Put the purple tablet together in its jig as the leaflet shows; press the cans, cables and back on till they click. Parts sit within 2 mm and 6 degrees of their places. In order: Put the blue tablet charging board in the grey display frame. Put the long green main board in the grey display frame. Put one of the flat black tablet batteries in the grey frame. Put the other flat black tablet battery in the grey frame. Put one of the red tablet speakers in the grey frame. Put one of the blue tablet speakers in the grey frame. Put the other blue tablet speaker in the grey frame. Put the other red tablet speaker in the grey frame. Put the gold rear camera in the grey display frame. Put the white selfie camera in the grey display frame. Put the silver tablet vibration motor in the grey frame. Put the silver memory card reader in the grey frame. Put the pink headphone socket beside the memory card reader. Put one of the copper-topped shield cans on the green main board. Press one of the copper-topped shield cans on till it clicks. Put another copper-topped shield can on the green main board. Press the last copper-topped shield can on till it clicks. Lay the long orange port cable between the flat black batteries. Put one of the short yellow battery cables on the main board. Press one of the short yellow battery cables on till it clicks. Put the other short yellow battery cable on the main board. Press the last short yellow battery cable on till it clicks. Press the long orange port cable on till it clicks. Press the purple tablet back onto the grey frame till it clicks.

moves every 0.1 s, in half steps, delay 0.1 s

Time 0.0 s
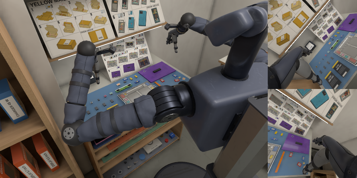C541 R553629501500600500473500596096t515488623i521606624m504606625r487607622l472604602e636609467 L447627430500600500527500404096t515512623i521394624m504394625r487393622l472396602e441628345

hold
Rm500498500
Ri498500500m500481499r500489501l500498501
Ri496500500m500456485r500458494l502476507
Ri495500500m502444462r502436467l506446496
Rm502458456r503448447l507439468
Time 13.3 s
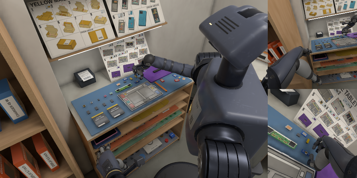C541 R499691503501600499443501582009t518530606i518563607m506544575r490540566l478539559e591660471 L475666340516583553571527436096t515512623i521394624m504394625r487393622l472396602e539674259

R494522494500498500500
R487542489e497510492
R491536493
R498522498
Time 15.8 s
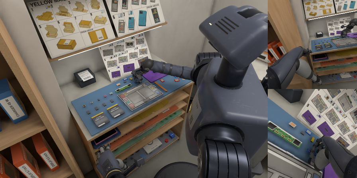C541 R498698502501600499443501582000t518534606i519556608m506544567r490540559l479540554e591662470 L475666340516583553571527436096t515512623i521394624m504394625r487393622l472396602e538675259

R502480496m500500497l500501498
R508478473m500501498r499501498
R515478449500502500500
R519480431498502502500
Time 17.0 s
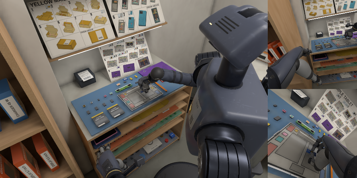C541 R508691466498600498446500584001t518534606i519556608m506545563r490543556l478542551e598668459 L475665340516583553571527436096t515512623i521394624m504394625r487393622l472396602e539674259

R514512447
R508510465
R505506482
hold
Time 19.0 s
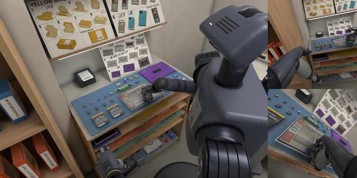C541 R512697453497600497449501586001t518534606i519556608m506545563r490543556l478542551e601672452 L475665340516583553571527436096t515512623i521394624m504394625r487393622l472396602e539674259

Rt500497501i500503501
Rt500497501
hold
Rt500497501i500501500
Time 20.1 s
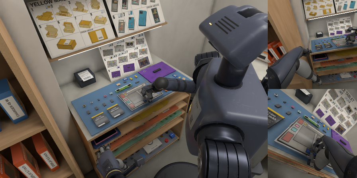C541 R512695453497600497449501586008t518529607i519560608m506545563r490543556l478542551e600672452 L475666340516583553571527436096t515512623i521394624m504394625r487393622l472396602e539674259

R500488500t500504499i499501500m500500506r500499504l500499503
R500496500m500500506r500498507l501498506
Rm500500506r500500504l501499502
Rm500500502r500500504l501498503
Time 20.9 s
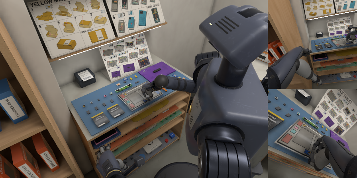C541 R512693453497600497449501586004t518533606i518561608m506544572r490541564l479539558e599676446 L475666340516583553571527436096t515512623i521394624m504394625r487393622l472396602e539675259

Rm500500502r500499501l500500501e491534420
Rr500499501e486530419
Re482526419
Re478522417
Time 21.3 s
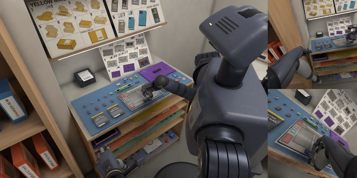C541 R512693453497600497448501586004t518533606i518561608m506544574r490540566l479539559e598682433 L475665340516583553571527436096t515512623i521394624m504394625r487393622l472396602e538675259

Re474518418
Re472514418
Re476508438
hold
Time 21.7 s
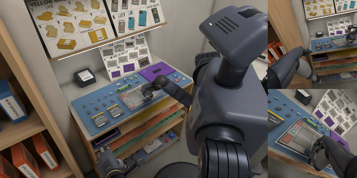C541 R512693453497600497448501586004t518533606i518561608m506544574r490540566l479539559e592686415 L475666340516583553571527436096t515512623i521394624m504394625r487393622l472396602e539675259

hold
R500500500
hold
Rt500499500i500501499
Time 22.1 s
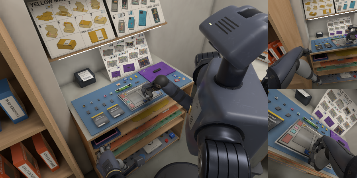C541 R512693453497600497449501586004t518533606i518561608m506544574r490540566l479539559e591686412 L475665340516583553571527436096t515512623i521394624m504394625r487393622l472396602e539675259

R487496511t499491500i499509499e488500529
R466490530e471500572
R445488550500498498500e451496602
R430488563498496496500e428494593
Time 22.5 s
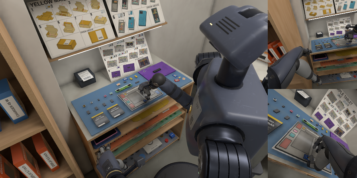C541 R505691459498600498448501585017t517525606i517569607m506544574r490540566l479539559e585686425 L475665340516583553571528436096t515512623i521394624m504394625r487393622l472396602e539674259

R423490569498496496500e417490570
R421494570500496498500
R423502569500496498500
R423510569500494498500
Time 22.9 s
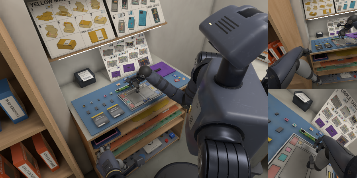C541 R487690474501600496445504584018t517524606i517570607m506544574r490540566l479539559e567683438 L475665340516583553571528436096t515512623i521394624m504394625r487393622l472396602e539674259

R432514561
R449512544502498500500
R468510528502498500500
R481506515
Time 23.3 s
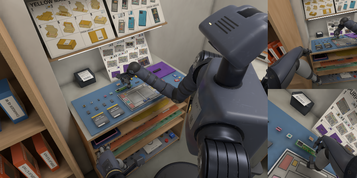C541 R476693484503600496444504583018t517524606i517570607m506544575r490540566l479539559e558680443 L475666340516583553571527436096t515512623i521394624m504394625r487393622l472396602e539674259

R490502507
hold
hold
hold
hold
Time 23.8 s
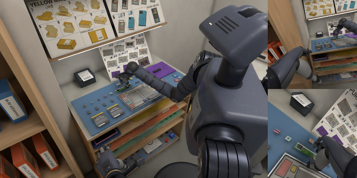C541 R474693485502600497443504582018t517524606i517570607m506544575r490540566l479539559e556679444 L475665340516583553571527436096t515512623i521394624m504394625r487393622l472396602e539674259

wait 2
R500514500
R498524500
R498524500
R500520500
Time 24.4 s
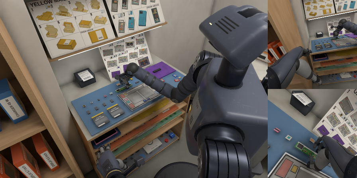C541 R474696485502600497443504582018t517524606i517570607m506544575r490540566l479539559e557679443 L475665340516583553571527436096t515512623i521394624m504394625r487393622l472396602e539674259

R500512500
R500504500
R500502500
Rt501504500i501496500
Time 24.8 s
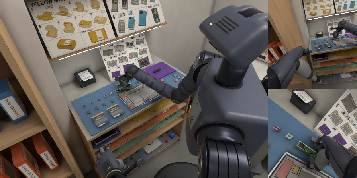C541 R474699485502600497443504582018t517524606i517570607m506544575r490540566l479539559e558680442 L475665340516583553571527436096t515512623i521394624m504394625r487393622l472396602e539674259

Rt501505500
Ri501495500
Ri500496500
Ri500496500
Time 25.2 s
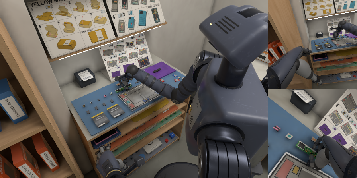C541 R474699485502600497443504582011t518529606i518565607m506544574r490540566l479539559e558680442 L475666340516583553571527436096t515512623i521394624m504394625r487393622l472396602e539674259

Rt500502500i500496500
Rt500499499i500499499m500500499
Rt500502498i501497498m500500497r500500498l500501498
Rt500504498i501496498r500500497l501500497
Rm500500497l501500497
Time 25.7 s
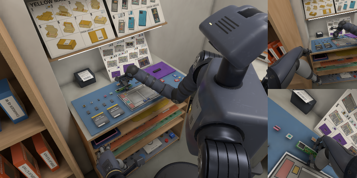C541 R474699485502600497443504582011t518528606i518564607m506544573r490540565l479539558e558680442 L475666340516583553571527436096t515512623i521394624m504394625r487393622l472396602e539674259

Rt500505498i501494498m500500497r500500497l501501497
Rm500500497r500500497l501500498
Rm500500497l500500498
Rm500500497r500500497l500500498
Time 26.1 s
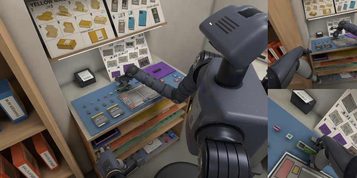C541 R474699485502600497443504582010t518529606i518564608m506544569r490540561l479539555e558680442 L475665340516583553571527436096t515512623i521394624m504394625r487393622l472396602e539674259

R500492500
R500486500m500500497r500501497l500501498
R500480500
R504480498t500504498m500500497r500501498l500501498
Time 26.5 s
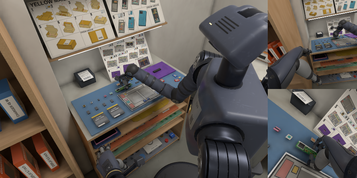C541 R474696485502600497443504582010t518529606i518564608m506544565r490541558l479540552e557679443 L475666340516583553571527436096t515512623i521394624m504394625r487393622l472396602e539674259

R525478490498498500500
R551480482
R561488480498500502500m500501499r499501499l500501499
R561498480496500504500
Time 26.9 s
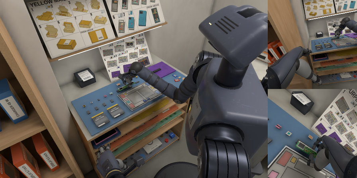C541 R483692482501600496443504582010t518529606i518564608m506544563r490541557l478541551e564681442 L475665340516583553571527436096t515512623i521394624m504394625r487393622l472396602e539674259

R555506480
R547508483r500502499
R533506490
R518504495498500500500
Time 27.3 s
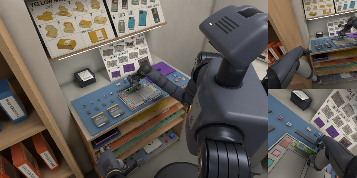C541 R493693479500600495442504582010t518529607i518564608m506545563r490543556l478542551e574683438 L475665340516583553571527436096t515512623i521394624m504394625r487393622l472396602e539674259

R508502497
hold
hold
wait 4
R500508498500502500500
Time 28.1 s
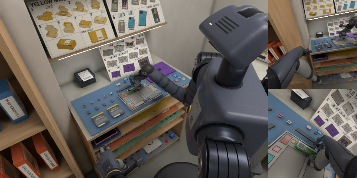C541 R494694478500600494442505582010t518529607i518564608m506545563r490543556l478542550e575683438 L475665340516583553571527436096t515512623i521394624m504394625r487393622l472396602e539674259

R502514498502504500500e510502497
R502514498
R500510500
R500508500
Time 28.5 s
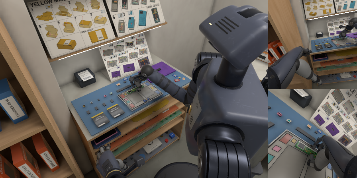C541 R495696478500600495444504583010t518529607i518564608m506545563r490543556l478542550e576684437 L475666340516583553571527436096t515512623i521394624m504394625r487393622l472396602e539675259

R500506500
R498506502
R496506504498500500500
R496506506
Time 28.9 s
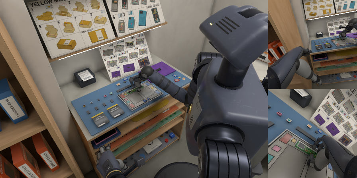C541 R494697478499600495444504583010t518529606i518564608m506545563r490543556l478542550e576684437 L475665340516583553571528436096t515512623i521394624m504394625r487393622l472396602e539674259

hold
Rt500506498i500495499
R500504500t500504498i500496499
Rt500501499i500499499
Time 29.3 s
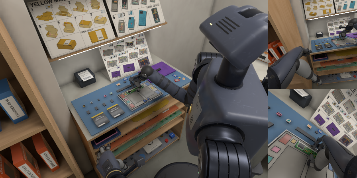C541 R494697479499600495444504583010t518529607i518562607m506545563r490543556l478542550e576684437 L475665340516583553571528436096t515512623i521394624m504394625r487393622l472396602e539674259

R502506500t500499500i500501500
Rt500497500i500502500
Ri500502500
hold
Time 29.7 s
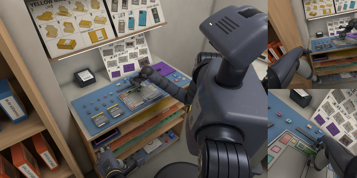C541 R494697479499600495444504583011t518528607i518563606m506545563r490543556l478542550e576684437 L475665340516583553571527436096t515512623i521394624m504394625r487393622l472396602e539674259

Ri500502501
Ri500503501
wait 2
R500496500i499503502
R500486500
R498472502m500500501
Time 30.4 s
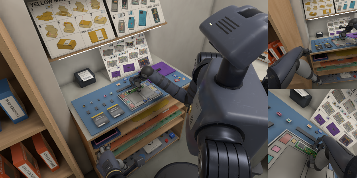C541 R494696478499600494444504583014t518526607i518566607m506545563r490543556l478542550e576684437 L475665340516583553571527436096t515512623i521394624m504394625r487393622l472396602e539675259

R500462500t500501500m500499505r500499502l500499501
R500462500m500498507r500498506l501498505
R500468500t500501499m500498508r500498504l501497505
R500482500m500500506r500498507l501499506
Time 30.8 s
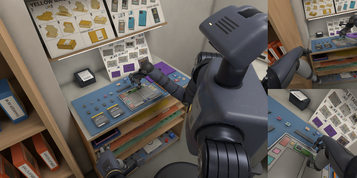C541 R494689479499600494444504583013t518527607i518567608m506543568r490542559l479540553e572683440 L475665340516583553571527436096t515512623i521394624m504394625r487393622l472396602e539674259

Rm500501504
Rr500499505l500500503
Rm500500502r500500502l500500502
Rm500500501
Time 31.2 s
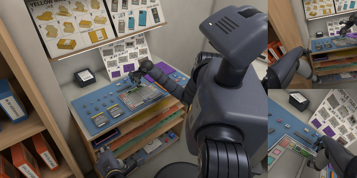C541 R494687479499600494444504583013t518527606i518567608m506544574r490540566l479539559e572683440 L475665340516583553571527436096t515512623i521394624m504394625r487393622l472396602e539674259

Rt500497505i499504506m500500505
Rt500487514i500516515m499505523
Rt499474518i502530517m498528544
Rt500469512i505531509m497554544
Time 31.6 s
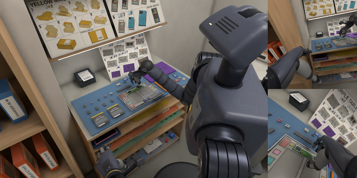C541 R494687479499600494444504583026t518520616i517577620m507544589r490540566l479539559e572683440 L475665340516583553571527436096t515512623i521394624m504394625r487393622l472396602e539674259

Rt499475503i506521501m500551526
Rt498486499i505510499m503535507
Rt498493498m503517500
Rt498497499
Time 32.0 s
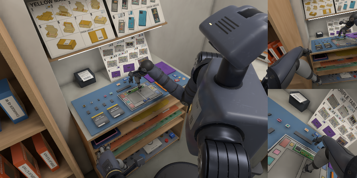C541 R494687479499600494444504583096t516489623i524606624m506602625r490540566l479539559e572683440 L475665340516583553571527436096t515512623i521394624m504394625r487393622l472396602e539674259

hold
Rm500501500
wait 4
R483494479500484500500t500508502i500495501m500495500
R463488454502468500500i500495501
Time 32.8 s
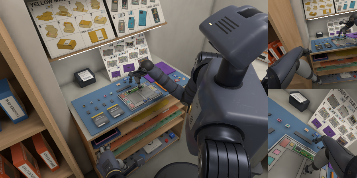C541 R494687479499600494444504583096t515488623i524604625m507606625r490540566l479539559e572683440 L475665340516583553571527436096t515512623i521394624m504394625r487393622l472396602e539674259

R450484437502456500500i500497500m500495500
R441484426502448502500i500502499m500495500
R436486422502442502500
R435488422502442502500
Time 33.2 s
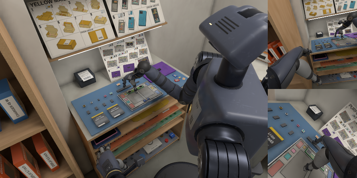C541 R484684466501600496421503561087t515496625i523596627m506600625r490540566l479539559e567682442 L475665340516583553571527436096t515512623i521394624m504394625r487393622l472396602e539674259

R434492420502444502500t500503500i500506498
R436496420500444502500t500508501i500504499m500497500r500501498l500500498
R436502420500442502500t500499500i501504498m500499500r500500501l500500501
R434506420500442502500i501503498r500500501l500500501
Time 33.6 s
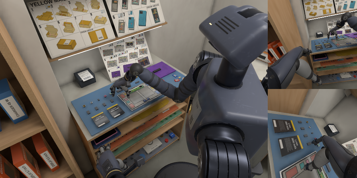C541 R470683448502600498403502522083t515499625i523597627m506597625r490540565l479539559e558679444 L475665340516583553571527436096t515512623i521394624m504394625r487393622l472396602e539674259

R434510420500444502500t500496499m500501500
R434514420500444504500i500503498
R436518422498442504500i500504498
R439520424498444504500i500505498
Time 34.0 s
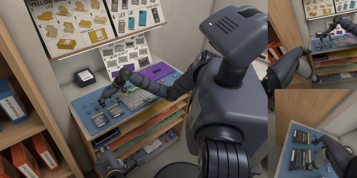C541 R456685431501600500402501479084t515497625i524595627m506597625r490540566l478539560e546676444 L475665340516583553571527436096t515512623i521394624m504394625r487393622l472396602e539674259

R450516437498456504500t500504501i500506498m500498500r500500499l501500499
R463512452498468502500t500499500m500501500r499500500l501500500
R476508472500480502500t500499500i501503498m500501500r499500500
R487504487500488502500i501503498r500500501
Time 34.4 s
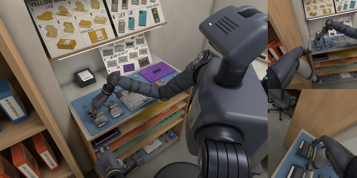C541 R445689417500600500415500447083t515498625i523596627m506596625r490540566l479539559e536672441 L475666340516583553571527436096t515512623i521394624m504394625r487393622l472396602e539674259

R496502494
Ri500504498
Ri500504498
R500500500t500502500i500508498m500499500r500500499
Rt501506501i500505499m500496500r500500498l500500499
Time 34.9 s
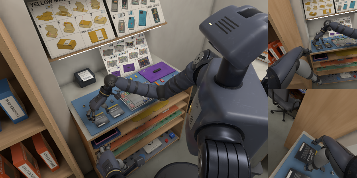C541 R443689415499600500418499443085t515497625i523595627m506597625r490540567l479539560e534671440 L475665340516583553571527436096t515512623i521394624m504394625r487393622l472396602e539674259

Rt501511501i500502499m500494500r500500497l500500497
Rr500500497
Rt500494499i500498499m500503500r500500501l500500501
Rm500505500l500500502
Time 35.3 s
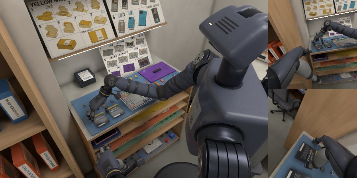C541 R443689415499600500418499443074t516506626i523598626m506592625r490540564l479539557e534671440 L475665340516583553571527436096t515512623i521394624m504394625r487393622l472396602e539674259

hold
R500502500
R498514500t500499500
R496526500
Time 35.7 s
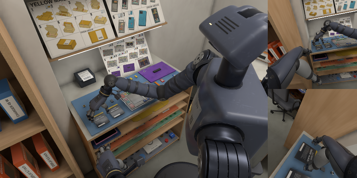C541 R443689415499600500418499443086t515496624i523598625m506597625r490540566l479539559e534671440 L475665340516583553571527436096t515512623i521394624m504394625r487393622l472396602e539674259

R498528500
R500524500
R500516500
R500506500
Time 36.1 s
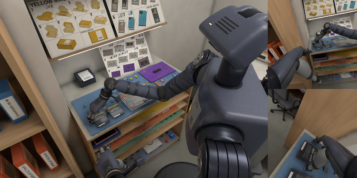C541 R443695415499600500418499443086t515496624i523598625m506597625r490540566l479539559e535672440 L475666340516583553571527436096t515512623i521394624m504394625r487393622l472396602e539674259

R500502500
Rt500504500i500495500m500496500
Rt500512500i500487500m500488500
Rm500488500
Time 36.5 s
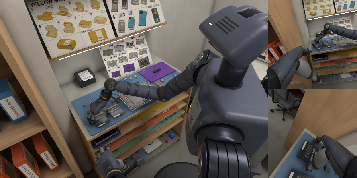C541 R442696415499600500418499443084t515497625i523596625m506596625r490540566l479539559e535672440 L475665340516583553571527436096t515512623i521394624m504394625r487393622l472396602e539674259

Rt500501500i500499500m500499500
Rt500506501i500500501m500501500r500500499l500500499
Rt500509501i500499501m500499500r500500497l501500497
hold
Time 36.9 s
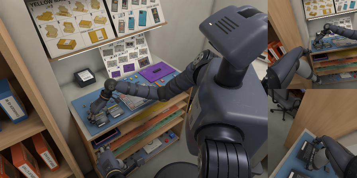C541 R443696415499600500418499443073t515502625i523591626m507591625r490540565l478539559e535672440 L475665340516583553571527436096t515512623i521394624m504394625r487393622l472396602e539674259

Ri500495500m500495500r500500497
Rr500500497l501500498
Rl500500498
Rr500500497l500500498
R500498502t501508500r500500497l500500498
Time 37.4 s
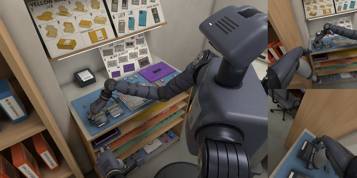C541 R442696415499600500418499443072t515503625i524590626m507590625r490540561l479540555e535672440 L475666340516583553571527436096t515512623i521394624m504394625r487393622l472396602e539674259

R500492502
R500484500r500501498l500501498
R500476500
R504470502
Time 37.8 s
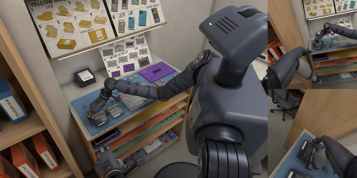C541 R442694415499600500418499443072t516503625i524590626m507590625r490540558l479540553e535672440 L475666340516583553571527436096t515512623i521394624m504394625r487393622l472396602e539674259

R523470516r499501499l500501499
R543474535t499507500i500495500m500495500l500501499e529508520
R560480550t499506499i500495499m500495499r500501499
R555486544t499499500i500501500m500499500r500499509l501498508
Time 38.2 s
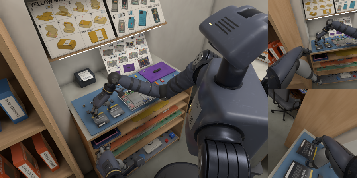C541 R451687422499600500418499443054t515514625i523583626m506583625r490541557l478541551e540673445 L475666340516583553571527436096t515512623i521394624m504394625r487393622l472396602e539675259

R530494524t500495500i500501500
R506500506
hold
R496500496t500494500i500506500m500506500
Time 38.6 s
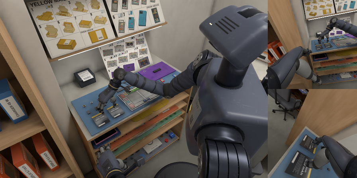C541 R454686425499600500418499443060t515509625i523584626m507584625r490540566l479539559e543673447 L475666340516583553571527436096t515512623i521394624m504394625r487393622l472396602e539675259

R487500491500498500500t500487500i500513500m500513500
R479502485
R473506482500496500500
R473510480500496500500
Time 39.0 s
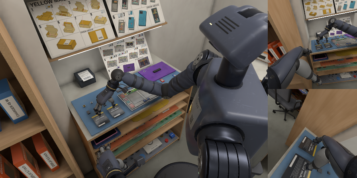C541 R451687423499600500419499442084t515498625i524596626m507596625r490540566l479539560e541672446 L475665340516583553571527436096t515512623i521394624m504394625r487393622l472396602e539675259

R477510482500496500500
R481510487
R487508491
R494504494
